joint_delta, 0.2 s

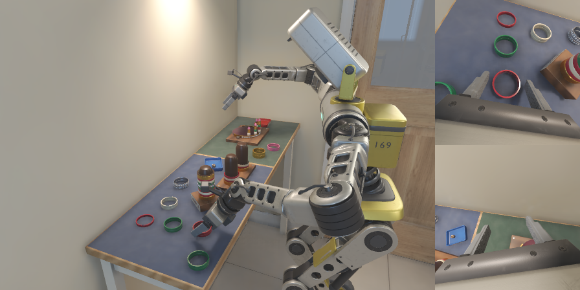R joints 114 76 -106 101 -94 55 15, 540 -379 195, 66 13 -74, 21 -98 1, 76. L joints 86 83 -110 124 41 -40 -125, 451 316 26, 66 -12 -74, -18 -98 0, 76. Torso joints 336. Base. Camera 190 1043 640, 24 -88 -41, -97 -25 -3

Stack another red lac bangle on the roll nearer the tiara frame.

L500500500500500500500480 B500500500
